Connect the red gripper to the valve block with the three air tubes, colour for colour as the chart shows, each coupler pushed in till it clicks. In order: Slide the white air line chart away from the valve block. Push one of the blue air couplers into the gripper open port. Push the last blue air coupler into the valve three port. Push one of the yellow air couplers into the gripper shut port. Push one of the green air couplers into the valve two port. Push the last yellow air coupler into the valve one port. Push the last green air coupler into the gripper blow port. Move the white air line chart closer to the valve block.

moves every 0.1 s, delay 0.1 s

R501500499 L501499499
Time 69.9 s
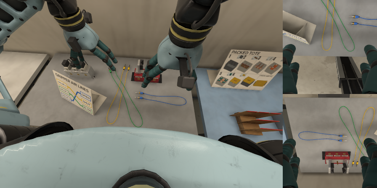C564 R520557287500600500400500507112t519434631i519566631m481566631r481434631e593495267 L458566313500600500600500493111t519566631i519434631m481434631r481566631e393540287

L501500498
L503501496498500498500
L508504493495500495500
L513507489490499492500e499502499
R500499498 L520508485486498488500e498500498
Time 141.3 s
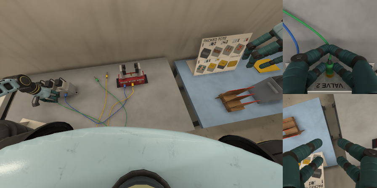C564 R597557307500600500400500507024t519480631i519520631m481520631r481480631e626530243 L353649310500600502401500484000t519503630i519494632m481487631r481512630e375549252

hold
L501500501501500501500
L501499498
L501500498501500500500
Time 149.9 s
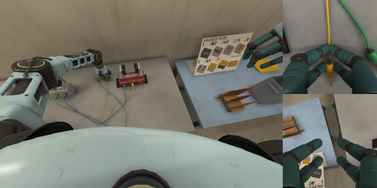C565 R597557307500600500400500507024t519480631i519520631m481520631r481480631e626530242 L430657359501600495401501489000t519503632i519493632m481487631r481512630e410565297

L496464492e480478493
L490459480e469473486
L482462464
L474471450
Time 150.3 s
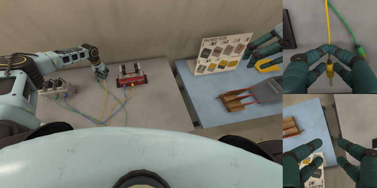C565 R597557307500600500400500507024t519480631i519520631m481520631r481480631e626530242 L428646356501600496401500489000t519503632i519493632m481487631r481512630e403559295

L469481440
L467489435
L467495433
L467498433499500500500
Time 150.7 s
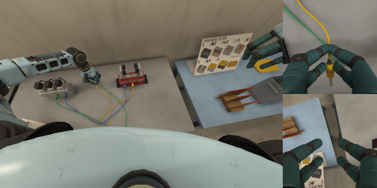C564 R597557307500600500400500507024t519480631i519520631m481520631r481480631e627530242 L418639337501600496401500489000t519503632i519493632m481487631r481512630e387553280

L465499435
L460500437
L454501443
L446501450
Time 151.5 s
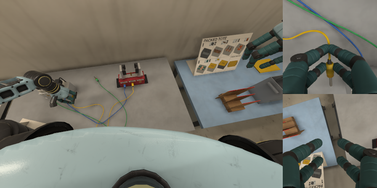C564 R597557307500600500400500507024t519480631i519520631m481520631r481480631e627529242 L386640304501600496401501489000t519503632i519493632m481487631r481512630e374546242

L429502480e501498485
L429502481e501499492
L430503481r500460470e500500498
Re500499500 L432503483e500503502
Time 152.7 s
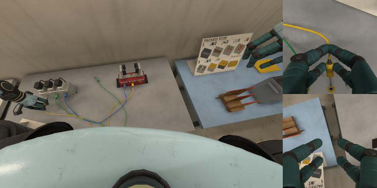C565 R597557307500600500400500507024t519480631i519520631m481520631r481480631e627530242 L340648296501600496401501489000t519503632i519493632m481488631r481512630e374548246

hold
L501499499500500501500
hold
hold
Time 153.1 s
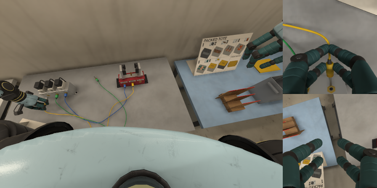C564 R597557307500600500400500507024t519480631i519520631m481520631r481480631e627530243 L340648297501600496401500490000t519503632i519493632m481488631r481512630e374549247

hold
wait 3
L502500499
hold
hold
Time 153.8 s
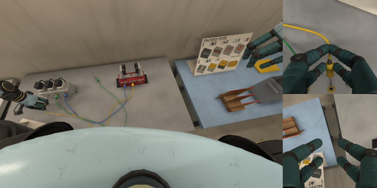C564 R597557307500600500400500507024t519480631i519520631m481520631r481480631e627530242 L340648297500600496401500490000t519503632i519493632m481488631r481512630e374549247

hold
hold
L501499501
L500499503500499500500
L500499505500498500500
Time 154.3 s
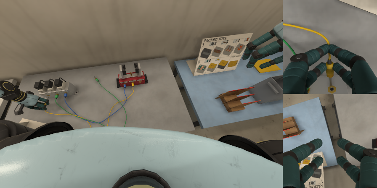C564 R597557307500600500400500507024t519480631i519520631m481520631r481480631e627530243 L340648297500600496401500490000t519503632i519493632m481488631r481512630e374549247

L499499505
L499499505500498500500
L499499506
L499499506
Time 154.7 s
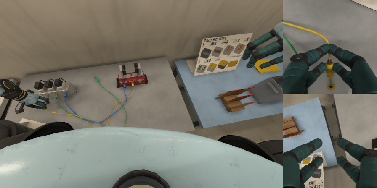C564 R597557307500600500400500507024t519480631i519520631m481520631r481480631e627530242 L340648299501600496401500488000t519503632i519493632m481488631r481512630e375549249

L499499506
L500500505501500500500
L500500505502499500500
L500500505503499501500
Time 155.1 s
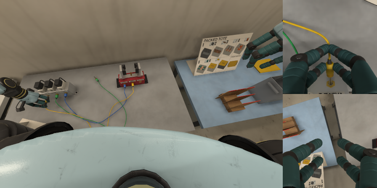C564 R597557307500600500400500507024t519480631i519520631m481520631r481480631e627530242 L339648301501600496401500487000t519503632i519493632m481488631r481512630e375550251

L500500506504499501500
L500500506505499501500
L499499506505499500500
L499499507504499500500
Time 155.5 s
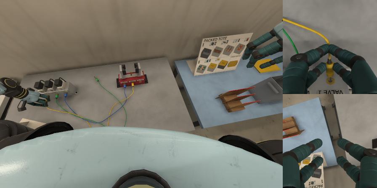C564 R597557307500600500400500507024t519480631i519520631m481520631r481480631e627530243 L339649303500600500401500486000t519503632i519493632m481487631r481512630e375550252

L499499508
L499500508502499501500
L499499508
L499499509
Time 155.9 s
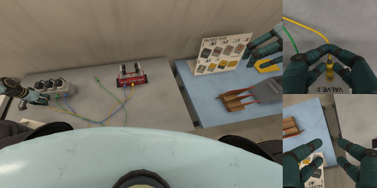C564 R597557307500600500400500507024t519480631i519520631m481520631r481480631e627530243 L339649305500600503401500485000t519503632i519493632m481487631r481512630e375550253

L499499511501500500500
L499499512
L498500513
L498499512
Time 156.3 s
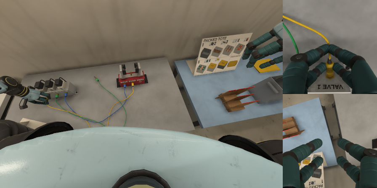C564 R597557307500600500400500507024t519480631i519520631m481520631r481480631e627530243 L338649307500600503401500485000t519503632i519493632m481487631r481512630e375551255

L499499511
L499499510
L499499511
hold
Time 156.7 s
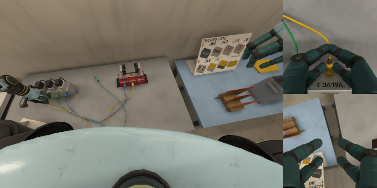C564 R597557308500600500400500507024t519480631i519520631m481520631r481480631e626530244 L338649309500600502401500485000t519503632i519493632m481487631r481512630e376551258

L500501502500500500500
L500500502501500500500
hold
hold
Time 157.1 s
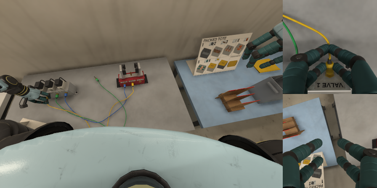C564 R597557307500600500400500507024t519480631i519520631m481520631r481480631e626530243 L338649308500600502401500485000t519503632i519493632m481487631r481512630e376551257

hold
hold
L501499501
L502499499
hold
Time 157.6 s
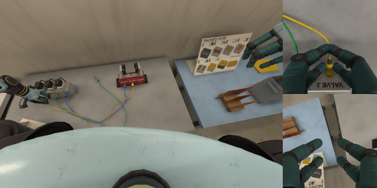C564 R597557307500600500400500507024t519480631i519520631m481520631r481480631e626530243 L338649308500600503401501485000t519503632i519493632m481487631r481512630e376551256

L502499499501500500500
hold
hold
L501499499
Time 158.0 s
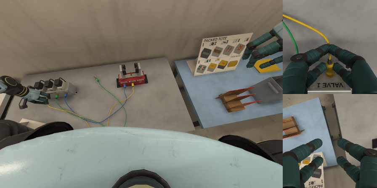C564 R597557307500600500400500507024t519480631i519520631m481520631r481480631e627530243 L338649307500600503401501485000t519503632i519493632m481488631r481512630e376550254

hold
L501499498
hold
L501499497
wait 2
L501498497i500542463
L502496497t500479485i500532475m500532479r500469480
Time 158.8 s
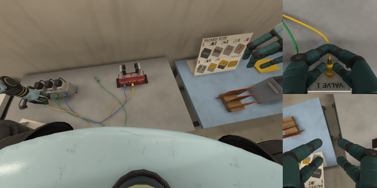C565 R597557307500600500400500507024t519480631i519520631m481520631r481480631e627530242 L338649307500600504401501485000t519503632i519493632m481487631r481512630e375550253

L502491496t500500496i500508492m500511494r500490495
L502485494t500516499i500489498m500494500r500506500
L505475490t500518500i500485500m500492500r500508501
L512469488500499500500i500486502m500489502r500511502
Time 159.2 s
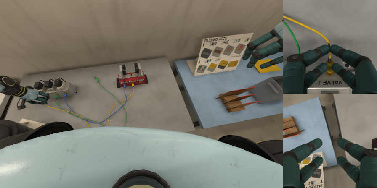C565 R597557307500600500400500507024t519480631i519520631m481520631r481480631e627530242 L339646306500600503401501485005t519511630i519490629m481487630r481513630e375549251

L528474492500496500500t500505501i500493501m500494501r500506501
L546482498499492500500
L562491503498489499500
L573496506498487499500
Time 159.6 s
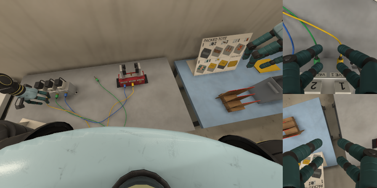C564 R597557307500600500400500507024t519480631i519520631m481520631r481480631e627530243 L348638304499600503402500480024t519520631i519480631m481479631r481521631e374546241

L579499507498487499500
L581500508498486499500
L580501513498486498500
L577501521498485498500
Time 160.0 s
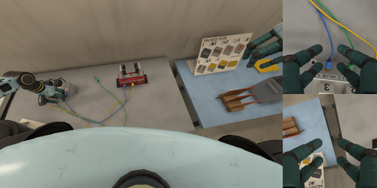C564 R597557307500600500400500507024t519480631i519520631m481520631r481480631e627530243 L374638307499600501406499465024t519520631i519480631m481479631r481521631e374545239

L571501534498485498500
L563500546498485498500
L553500558499486498500e514511565
L545500564499486498500
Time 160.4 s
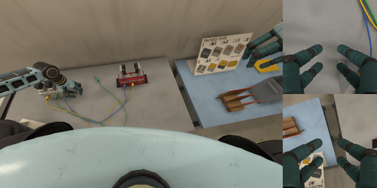C564 R597557307500600500400500507024t519480631i519520631m481520631r481480631e626530243 L396638319501600498414499449024t519520631i519480631m481479631r481521631e375548252

L540499568499487499500
L537500568499487499500
L533507560500489499500
L527516549500490499500
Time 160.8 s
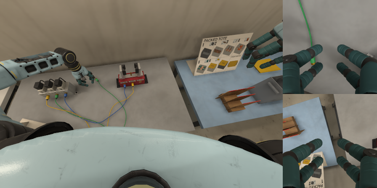C565 R597557307500600500400500507024t519480631i519520631m481520631r481480631e627530242 L410639341503600496423499436024t519520631i519480631m481479631r481521631e383552275

L517522530
L508523515
L502517504
hold
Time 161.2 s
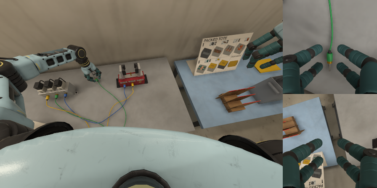C565 R597557307500600500400500507024t519480631i519520631m481520631r481480631e626530242 L415645351504600495427499431024t519520631i519480631m481479631r481521631e393557287

hold
hold
hold
hold
hold
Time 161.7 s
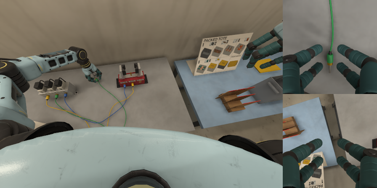C565 R597557307500600500400500507024t519480631i519520631m481520631r481480631e626530242 L415647352503600496427500431024t519520631i519480631m481479631r481521631e394558288

L499499499
L498499500
hold
hold
hold
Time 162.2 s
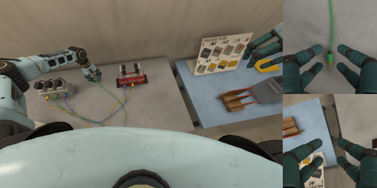C565 R597557307500600500400500507024t519480631i519520631m481520631r481480631e626530242 L415647352503600496427500431024t519520631i519480631m481479631r481521631e394558288

L500506499
L500512499
L500518499
L500521499
L500520499501500500500
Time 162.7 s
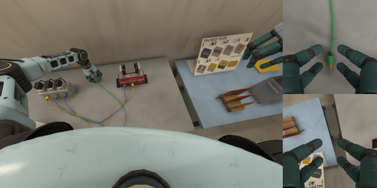C565 R597557307500600500400500507024t519480631i519520631m481520631r481480631e626530242 L415650352504600496427500431024t519520631i519480631m481479631r481521631e396560289

L500518499
L500514498e506505504
L500510498
L500506499
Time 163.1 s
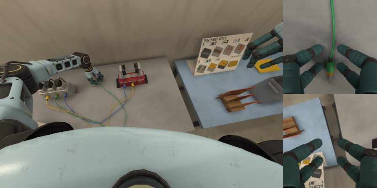C565 R597557307500600500400500507024t519480631i519520631m481520631r481480631e626530242 L415657352504600496427500431024t519520631i519480631m481479631r481521631e398563289

hold
hold
hold
Lm500501500r500499500
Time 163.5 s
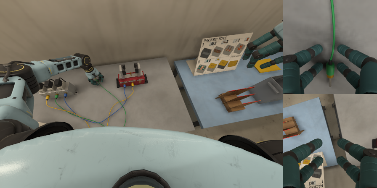C564 R597557307500600500400500507024t519480631i519520631m481520631r481480631e626530242 L415658352503600497427500431024t519520631i519480631m481480631r481521631e398563290

hold
Lt500494500i500505500m500504500r500496500
Lm500504500
Lt500494500i500505500m500504500r500496500
Lt500494500i500505500m500504500r500496500
Lt500494500i500505500m500504500r500496500
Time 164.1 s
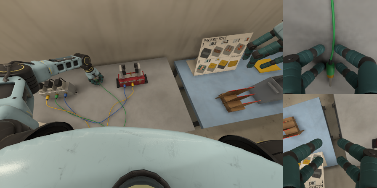C564 R597557307500600500400500507024t519480631i519520631m481520631r481480631e626530242 L415658352503600497427500431014t519514631i519484631m481483631r481518631e398563290

Lt500494500i500505500m500504500r500496500
Lt500494499i500505500m500504500r500496500
Lt500494499i500505500m500499500r500496500
Lt500494500i500505500m500499500r500501500
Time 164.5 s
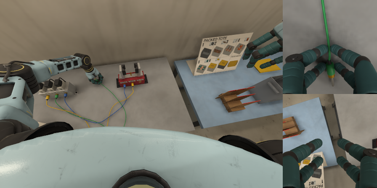C564 R597557307500600500400500507024t519480631i519520631m481520631r481480631e626530242 L415658353503600497427500431001t519508631i519490631m481485631r481516631e398563290

Li500506500
Lt500498499i500507499
Lt500486493i500520490m500517493r500483493
Lt500475485i500534477m500533482r500466482
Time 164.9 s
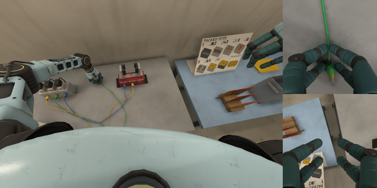C564 R597557307500600500400500507024t519480631i519520631m481520631r481480631e626530242 L415658353503600497427500431000t519506633i519490633m481484631r481516631e398563290

Lt500467477i500543463m500541470r500458470
hold
hold
L500495498i500541465
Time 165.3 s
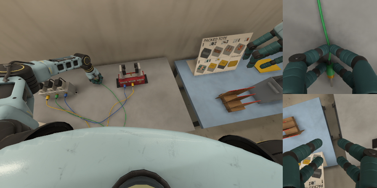C564 R597557307500600500400500507024t519480631i519520631m481520631r481480631e626530242 L415658352503600497427500431000t518505632i519493631m481487630r481512630e398563290

L500488498
L500475498
L501463496
L506453488500503500500
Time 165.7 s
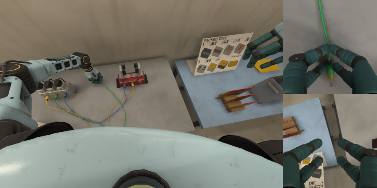C565 R597557307500600500400500507024t519480631i519520631m481520631r481480631e626530242 L415655352503600497427500431000t518505632i519493631m481487630r481512630e397561289

L513447477499507500500
L523450463499510500500
L530459451499511500500e477480474
L536473442499512500500e480485474
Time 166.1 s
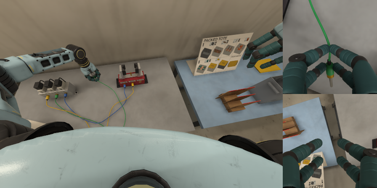C565 R597557307500600500400500507024t519480631i519520631m481520631r481480631e626530242 L419639346503600497423500436000t518505632i519493631m481487630r481512630e389554283

L540484438499513499500
L546493439499514499500
L553497445499514499500
L562499457498515499500
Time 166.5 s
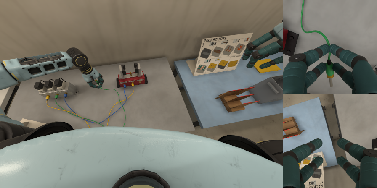C564 R597557307500600500400500507024t519480631i519520631m481520631r481480631e626530242 L432632327502600497415500447000t518505632i519493631m481487630r481512630e383550275

L569499470498514499500e524506534
L574499484499514499500e536505546
L576499494499513500500
L577500500499513500500
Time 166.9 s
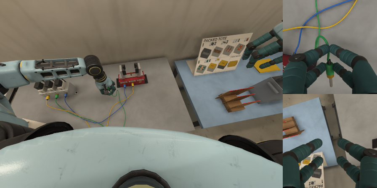C564 R597557307500600500400500507024t519480631i519520631m481520631r481480631e626530242 L453632316502600495407500462000t519505632i519493631m481487630r481512630e389552284

L577501503500513499500
L577505504500513499500
L575510504500513499500e567512533
L568520504500513499500e567515525
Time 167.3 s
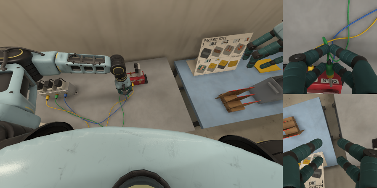C565 R597557307500600500400500507024t519480631i519520631m481520631r481480631e626530242 L479632317500600494403499476000t519505632i519493631m481487630r481512630e408555299

L559528506501512498500
L541531510501509498500
L524530514
L510526517
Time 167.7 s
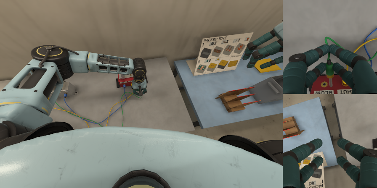C565 R597557307500600500400500507024t519480631i519520631m481520631r481480631e626530242 L499640319500600493401499490000t518505632i519493631m481487630r481512630e428560306

L502521517
L498513512
L497506507
hold
